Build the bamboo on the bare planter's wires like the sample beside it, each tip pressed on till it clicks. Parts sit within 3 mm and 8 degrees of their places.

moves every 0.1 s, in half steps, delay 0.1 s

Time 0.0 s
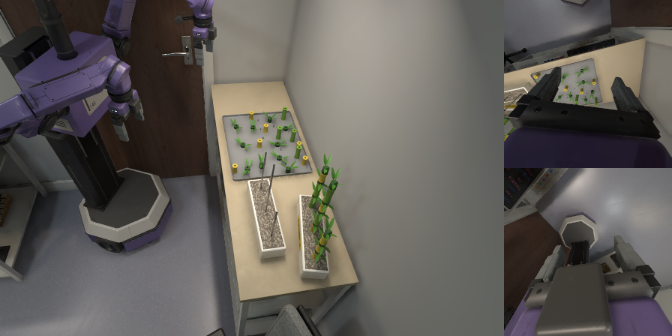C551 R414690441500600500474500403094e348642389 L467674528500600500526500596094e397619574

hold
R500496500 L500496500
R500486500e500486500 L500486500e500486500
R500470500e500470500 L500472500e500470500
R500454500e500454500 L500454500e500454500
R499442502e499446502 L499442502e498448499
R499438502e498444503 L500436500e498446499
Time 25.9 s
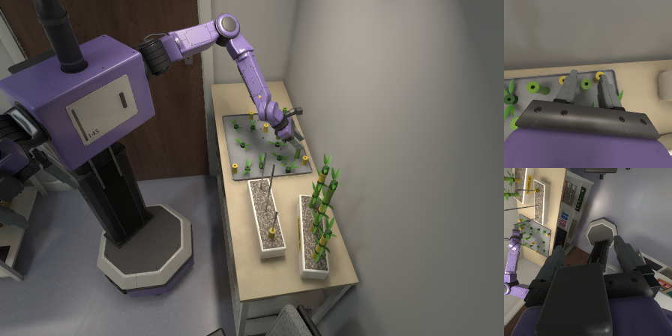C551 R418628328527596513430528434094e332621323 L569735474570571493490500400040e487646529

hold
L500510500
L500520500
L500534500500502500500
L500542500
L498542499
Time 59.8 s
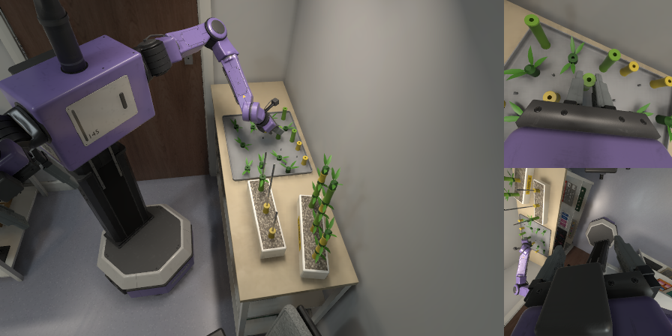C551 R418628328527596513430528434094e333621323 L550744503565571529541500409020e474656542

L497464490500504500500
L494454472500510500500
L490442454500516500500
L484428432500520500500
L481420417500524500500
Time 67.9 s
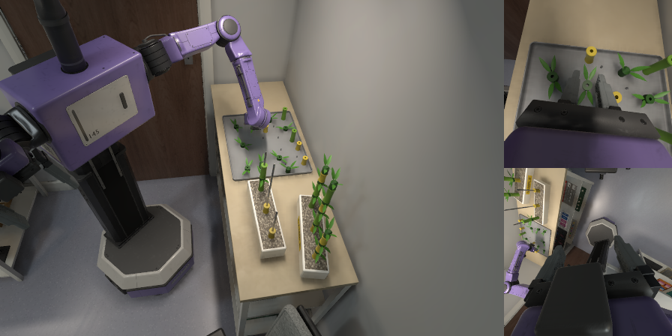C551 R418628328527596513430528434094e333621323 L519744518494570571600501508031e488646528

hold
hold
L502508501
L504520501
L504532501e516508479
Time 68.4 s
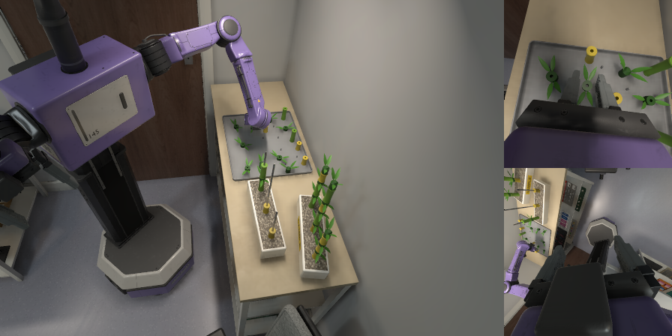C551 R418628328527596513430528434094e333621323 L519745518493570571600500509031e488646528

L504540501
L503540500498500499500
L501532498
L500520500
hold
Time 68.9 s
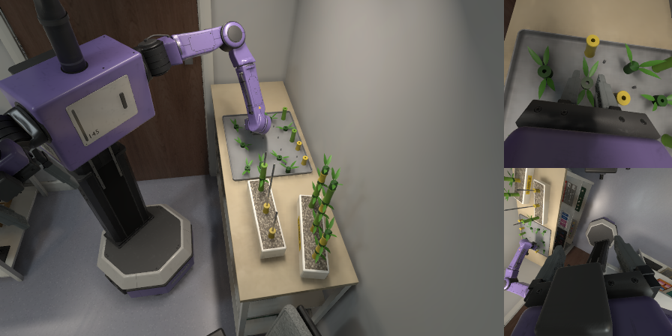C551 R418628328527596513430528434094e333621323 L520752518493571570600500509031e492648522

hold
L500500500500500500485
hold
hold
hold
hold
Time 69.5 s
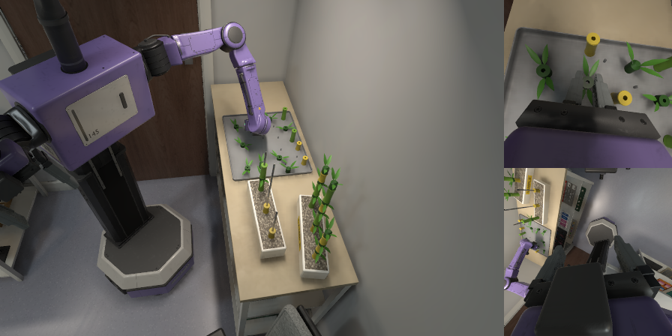C551 R418628328527596513430528434094e333621323 L520753518494571570600500509022e493648521

hold
L500488500
L500478500
L498472499500502500500
L498470496500506500500
L499464489500512500500
L502452478500518500500
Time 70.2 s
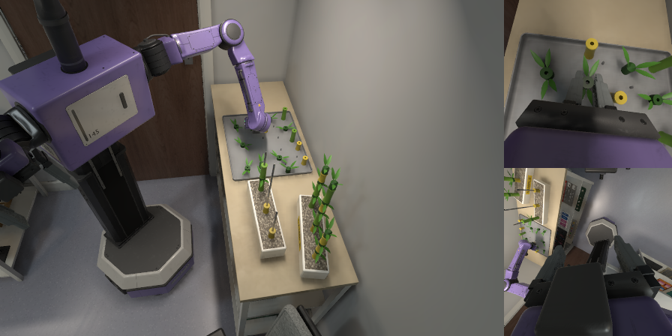C551 R418628328527596513430528434094e333621323 L520749518494571570600500508022e490647525

L501434463502526501500
L500418447502534501500e473500532
L500406434502540501500
L502402426500542500500
L504402420501542498500
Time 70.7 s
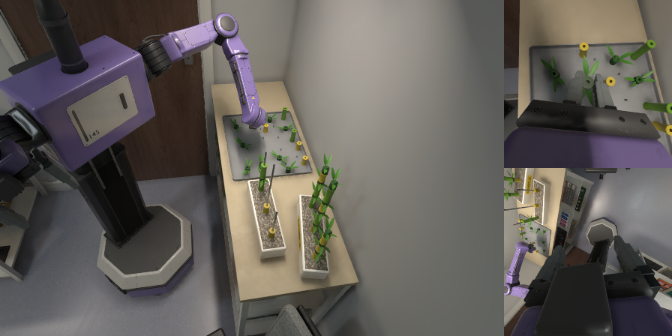C551 R418628328527596513430528434094e333621323 L520734510509571570599500488022e485646532

L507404416501542498500e507474488
L509408413503544500500
L511412407502544501500
L512418403500544500500
L514422400500544500500
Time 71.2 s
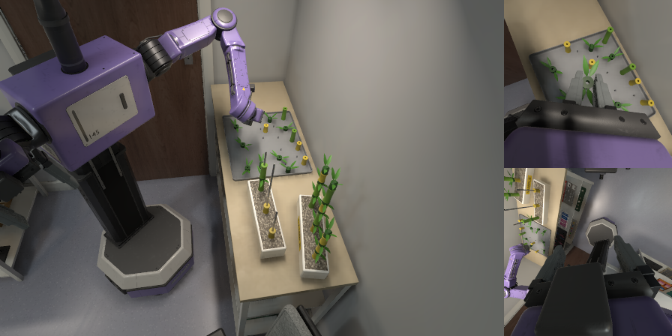C551 R418628328527596513430528434094e333621323 L521714491531571564590500457022e486640530

L515428395500544500500
L516434391500544500500e522454446
L519438388500544500500
L517442387499546502500
L515446385499546502500
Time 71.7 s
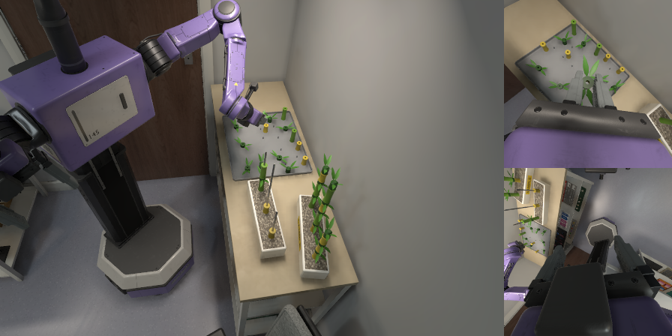C551 R418628328527596513430528434094e333621323 L524698468550570551571500430022e491628518

L512448383497544500500
L509452381498544499500e514478443
L508454379498544499500e514484443
L505462380500544500500e514490443
L505468382497542500500
